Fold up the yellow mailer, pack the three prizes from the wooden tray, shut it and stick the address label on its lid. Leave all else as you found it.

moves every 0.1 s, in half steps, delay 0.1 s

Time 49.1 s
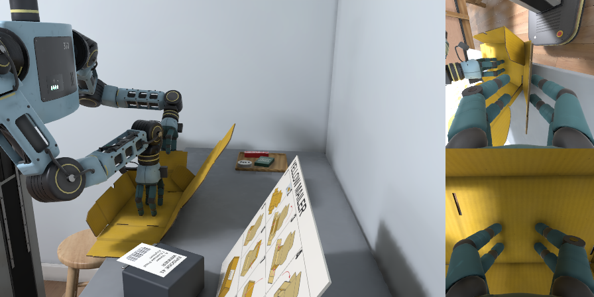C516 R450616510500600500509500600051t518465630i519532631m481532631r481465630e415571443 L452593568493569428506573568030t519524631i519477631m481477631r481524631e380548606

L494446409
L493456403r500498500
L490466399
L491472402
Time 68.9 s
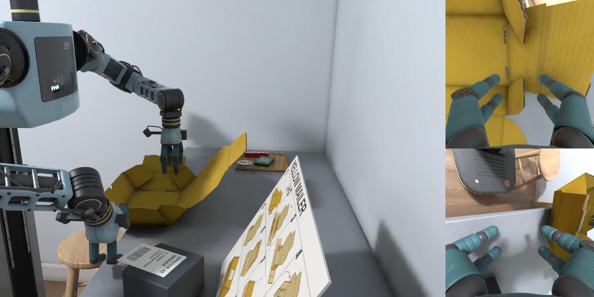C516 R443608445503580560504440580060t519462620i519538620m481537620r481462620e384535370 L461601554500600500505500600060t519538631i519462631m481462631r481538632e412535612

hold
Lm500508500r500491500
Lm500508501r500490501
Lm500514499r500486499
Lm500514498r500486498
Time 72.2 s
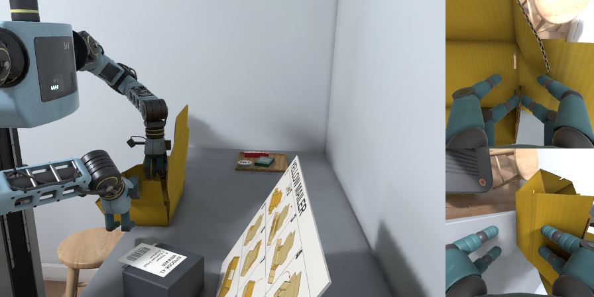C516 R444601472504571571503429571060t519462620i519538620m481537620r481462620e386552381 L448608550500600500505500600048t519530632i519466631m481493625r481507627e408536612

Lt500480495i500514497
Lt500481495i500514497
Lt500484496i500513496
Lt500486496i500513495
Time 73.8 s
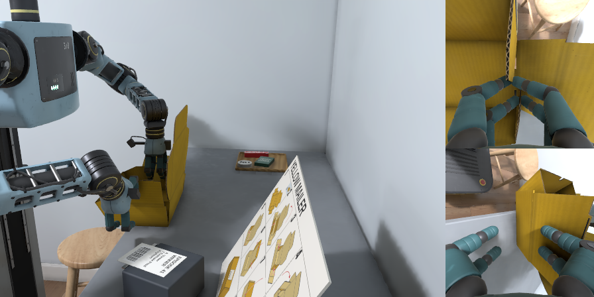C516 R444601472504571571503429571060t519462620i519538620m481537620r481462620e386552381 L449608550500600500505500600000t519495623i519482628m481493625r481507626e408537612

L511528479
L512534477
Rm500501500 L513538480
L512536481
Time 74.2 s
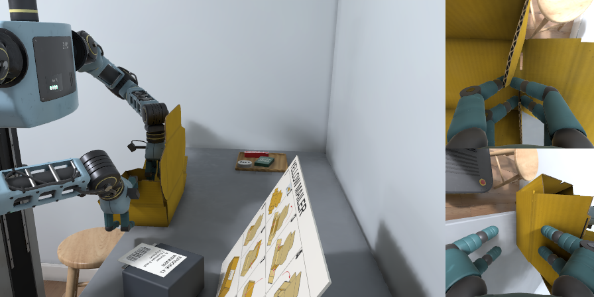C516 R443600471504571571503429571060t519462620i519538620m481537620r481462620e386552381 L450611547500600500505500600000t518492621i519479628m481493625r481507626e409540610

L509538482
R504500500 L511536483t501505505
R520500498 L526528486t502508508
R539500499 L542520489t503509508
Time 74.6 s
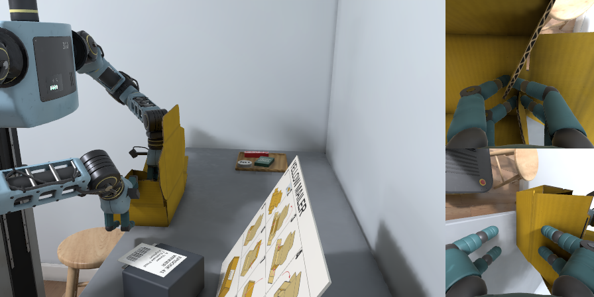C516 R444600472504571571503429571061t519462620i519538620m481537620r481462620e386552381 L451615544500600500506500600000t518495623i519481629m481494625r481508626e410545607

R555500499m500502500 L555514495t503505505i500514494
R559498500 L559512497t502496499i500509496
R545498500 L546512498t501492496i500511494
hold
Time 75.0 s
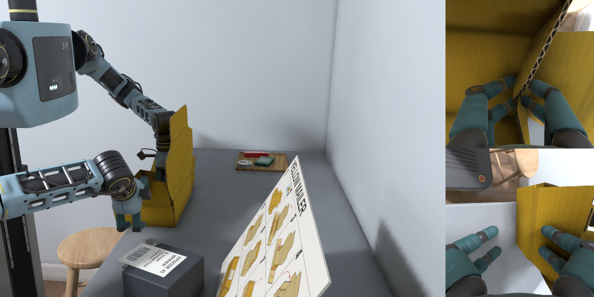C516 R451600471504570571503429570061t519462620i519538620m481538620r481462620e390555383 L459616543500600500505500600000t520503630i519487627m481493625r481507626e413548603

hold
hold
hold
hold
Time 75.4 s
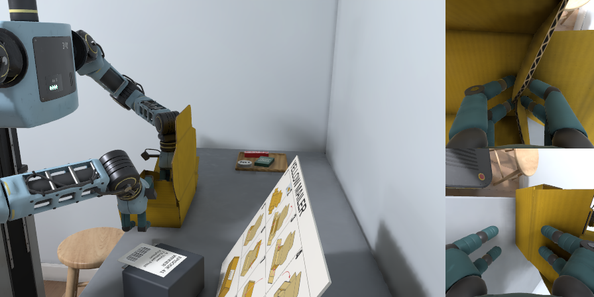C516 R453600471504571571503429570061t519462620i519538620m481538620r481462620e392556384 L461616543501600500506499600000t520503629i519487627m481493625r481507626e415549602

hold
R503502502
R505502503
hold
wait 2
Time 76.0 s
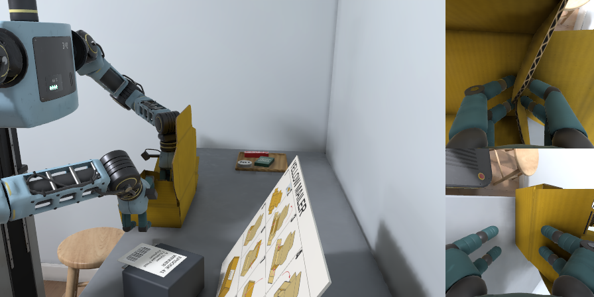C516 R454600471504571571503429570061t519462620i519538620m481538620r481462620e393556385 L461616543501600500505499600000t520503629i519487627m481493625r481507626e415549602

hold
R500498512500502500500 L503512502
R499496521500504500500 L503516502
R495494530 L503518502
R494494532500506500500 L503520502
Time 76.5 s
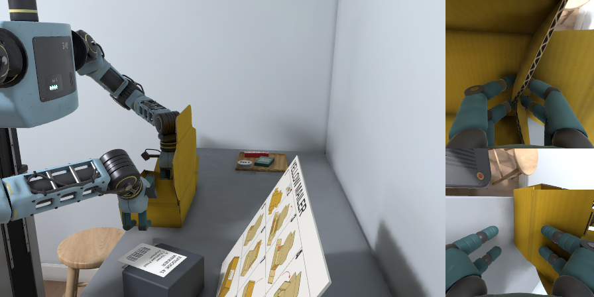C516 R453600473505570571504429570061t519462620i519538620m481538620r481462620e393557385 L461616543501600500505499600000t520502629i519487627m481493625r481507626e415549602

R497494524
hold
hold
R502500504i500499500
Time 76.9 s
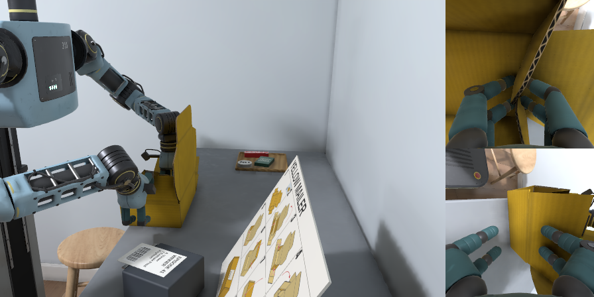C516 R453599476506570571505429570060t519462620i519538620m481538620r481462620e393558387 L461617543501600501506499600000t520502629i519486627m481493625r481507626e415549602

Ri500500501
Ri500500501
R503502507i500501500
R504500524i500501500 L503518499501500498500
R507500545 L503514499503498495500
R508502562497500501500 L503512499504498493500
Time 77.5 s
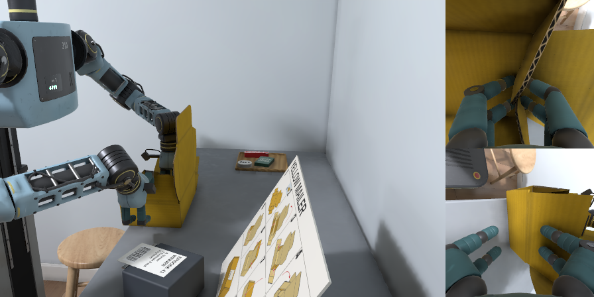C516 R453599477506570571505429570060t519462620i519538620m481538620r481462620e393559387 L461617543501600501506499600000t520502629i519486627m481493625r481507626e415549602

R508508569494500501500 L503510499505498492500
R508518569492500502500 L503510499508500491500
R507526564490500501500e524534560 L503508499508500491500
R503524547m500502501
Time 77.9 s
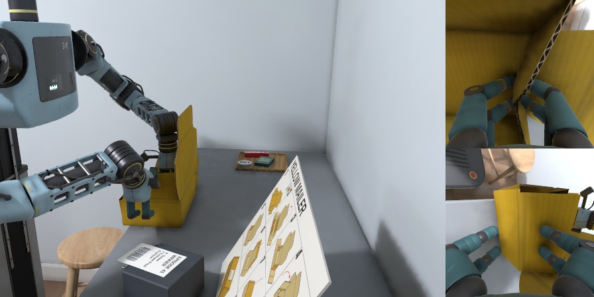C516 R454600486506572570506430571058t519462620i519536620m481538620r481462620e397564394 L461616543505600504505496600000t521502629i519487627m481493625r481507626e415549602

Ri500503501m500500501
R501508513496500500500m500499500
hold
R502502501i500502500
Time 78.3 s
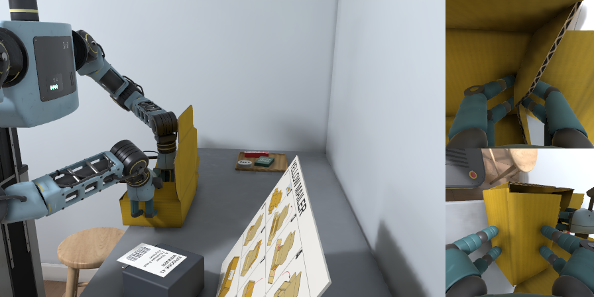C516 R454603492506574567506432574061t519462620i519538620m481539620r481462620e399567400 L461616543507600507505493600000t521502629i519487627m481493625r481508626e415550601

Ri500501500
R502502501497500501500t500508494i500491493m500490493r500509493
R501510503486500503500t500513489i500486489m500487489r500512489 L500508500499500497500
R500520504472500503500m500488490r500511490 L500506500499500494500
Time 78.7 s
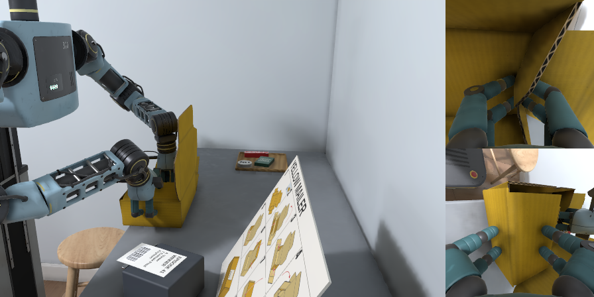C516 R454603492506574567506433574058t518464619i519538619m481537619r481464619e399567400 L461616543507600507505493600000t521502629i519487627m481493625r481508626e415550601

R501526506460500503500t500507496i500490494m500490494r500495503 L500506500498500492500
R501530506456500503500t500496503i500491497m500490497r500492506 L500506500499498490500
R500530504453500503500t500502499i500497499m500497499r500506497
R501530503450500504500t500504497i500498499m500498499r500511493 L500506500
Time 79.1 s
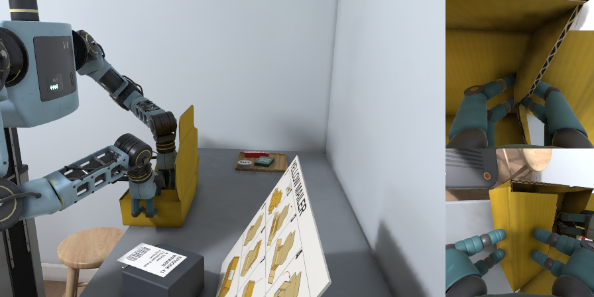C516 R454606492504585553506447584034t519474611i519524610m481524610r481467616e404568404 L461616543510599506505493600000t521502629i519486627m481493625r481508626e414549602

R501528498447502505500r500511493
R499528497448502503500r500504498
R499526494450500504500
R498528492455500504500r500500501
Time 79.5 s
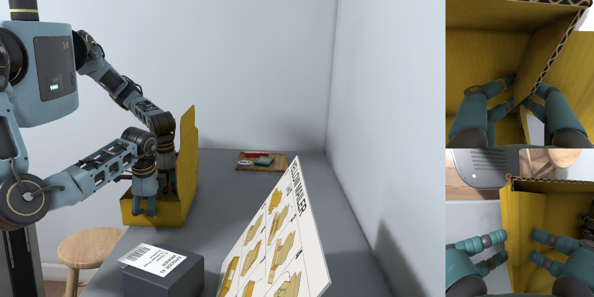C516 R454611492502596529508471595029t519477608i519522609m481522609r481476610e412569412 L461616543511599507504493600000t521502628i519486627m481493625r481508627e414549602

R500530488458500507500
R500530486464500508500
R499524487475500506500t500502499i500497498m500497498r500504496
hold
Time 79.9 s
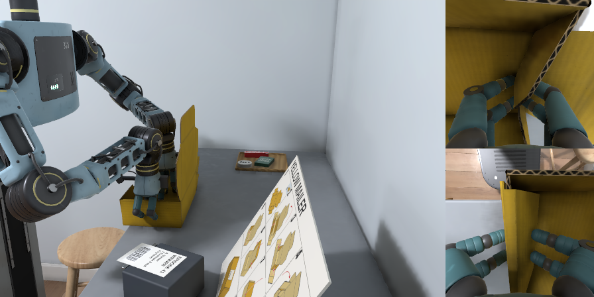C516 R454615490499600506508494599029t519478608i519522609m481522609r481476611e417568420 L461616543511599506504493600000t521501628i519486627m481493625r481508627e414549602

R499506494t500503499i500496498m500496498r500505496
Rt500503500i500497499m500496499
Ri500496499m500496499r500503498
Rt500503500i500496499m500496499r500504499
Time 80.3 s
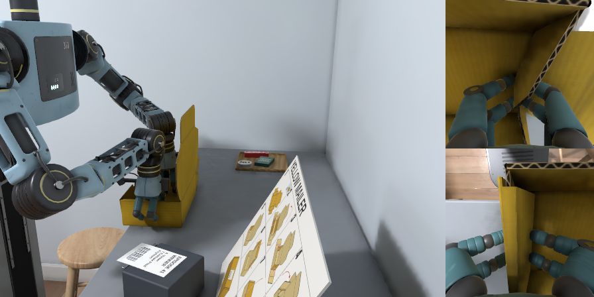C516 R454617489498600500508500600022t519481607i519519607m481519607r481481607e418568422 L461616543511599506504493600000t521501628i519486627m481493625r481508627e414549602

Rt500503499i500495499m500495499r500504499
Rt500504499i500494498m500494498r500505499 L498500499500500500500
Ri500494498m500494498r500505498
R498500499t500504498i500494497m500494497r500506497
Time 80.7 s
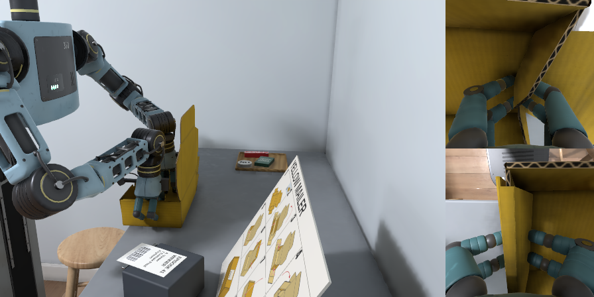C516 R454617489498600500508500600017t519483607i519517607m481517607r481483607e418568422 L461616543510599506504493600000t521502629i519486627m481493625r481508627e414549602

Rt500504498i500494497m500494497 L498500499
Ri500493496m500493496r500506496
Rt500505497r500507496
Ri500493496m500492496 L498500499
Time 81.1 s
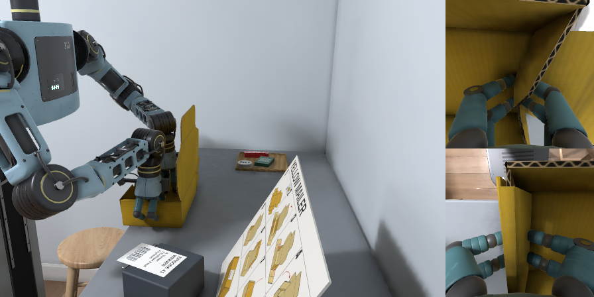C516 R454617489498600500508500600016t519484607i519516607m481516607r481484607e418568422 L461616543510599506504493600000t521502629i519486627m481493625r481508627e414549602

Rt500505497i500493496r500508496
Rt500505497m500492496r500508495
R498500499i500493495m500493495r500509494
R497502498t500506496i500493495m500493495
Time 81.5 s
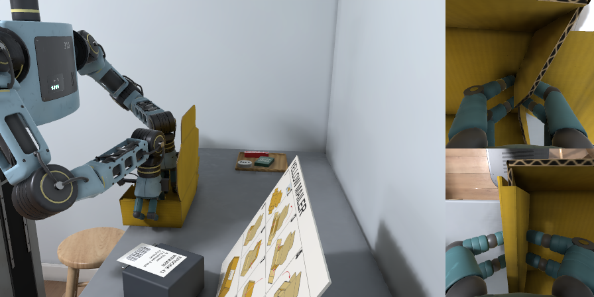C516 R454617489498600500508500600013t519485607i519514606m481514606r481485606e418568422 L461616543510599506504493600000t521502629i519486627m481493625r481508627e414549602

R498504496i500493495m500493495r500509494
R496506495m500493496
R496508495i500493496m500493496
R496508495t500505497i500493496m500493496r500508495
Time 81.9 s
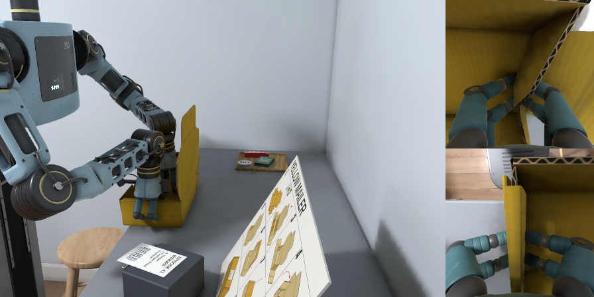C516 R454617488498600501508500600008t519487606i519512605m481512605r481487605e418568421 L461616543510599506504493600000t521502629i519486627m481493625r481508627e414549602

R496510495499500502500t500504496r500508495
Rt500504496
Rt500508495i500490495m500490495r500511494
Rr500511495
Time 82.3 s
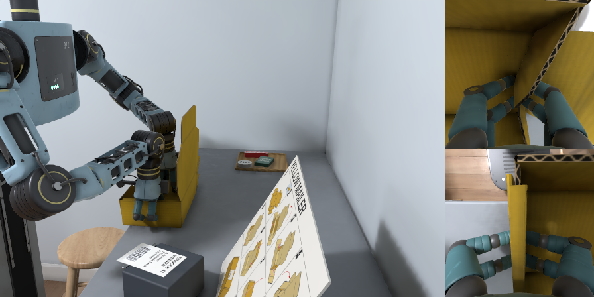C516 R454618488497600500508500600005t519489605i519510604m481509604r481489603e418568421 L461616543510599506504493600000t521502629i519486627m481493625r481508627e414549602

hold
Rt500507496
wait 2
R497512498t500506496i500492495m500492495r500509495
R497518498t500505497i500494497m500494497r500507497
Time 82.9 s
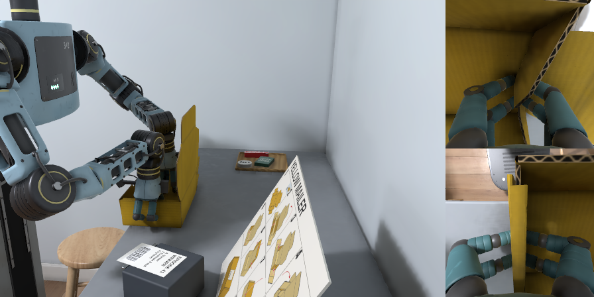C516 R454618488498600500508500600003t519490606i519509605m481509604r481490604e418568421 L461616543510599506504493600000t521502629i519486627m481493625r481508627e414549602

R497524498t500503499i500496499m500496499r500505499
R497530498r500504499
R497536498t500502499i500497499m500497499r500503500
R497540498t500501500i500498500m500498500r500502501
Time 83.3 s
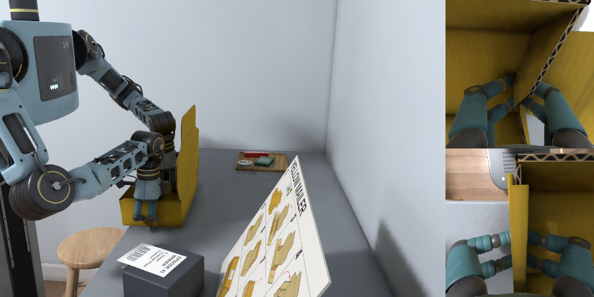C516 R454618488498600501508500600004t519490605i519510604m481509604r481490603e418568421 L461616543511599506504493600000t520502629i519486627m481493625r481508627e414549602

R497540498
R497534498t500501501m500498501r500502501
R497534498i500499501
R497538498m500499501
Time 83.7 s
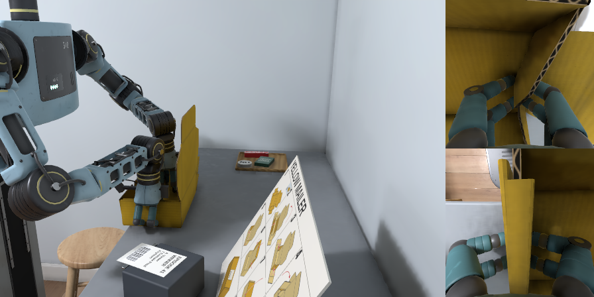C516 R454621488498600501508500600005t519489606i519510605m481510605r481489605e417569421 L461616543511599506504493600000t521502629i519486627m481493625r481508627e414549602

R497538498
R497534498
R496522495r500502500
R496508495
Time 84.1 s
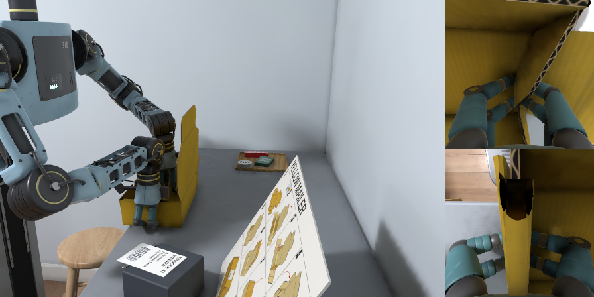C516 R454622488499600500508500600005t519489607i519510606m481510605r481489605e417569421 L461616543511599507504493600000t520502629i519486627m481493625r481508627e414549602

R497506498r500502500
R497506498
hold
hold
hold
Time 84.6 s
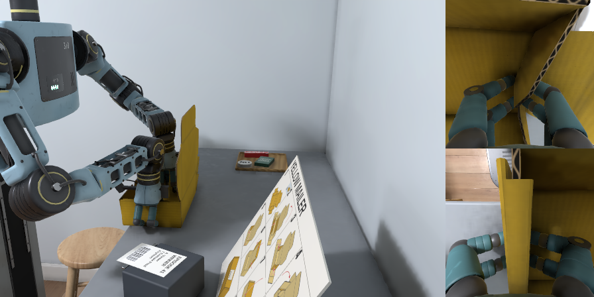C516 R454621488498600500508500600006t519489607i519511606m481510606r481488606e417569421 L461616543510599506504493600000t521502629i519486627m481493625r481508627e414549602

Rt500504497i500494496m500494496r500506496 Lt500497499i500506498m500505498r500494498
R496508500t500508494i500489491m500489492r500511492 Lt500501500i500501500m500501500r500501500
Ri500488490m500488491r500512491 Lt500502500i500498500m500498500r500502500
Ri500489491 L500498500t500504500i500496500m500496500r500504500
Rr500511492 L500488504t499514501i500491501m500490502r500508501
L499474509t499518501i500489503m500488504r500512503
L499460516t498517501i500493503m500492504r500514503
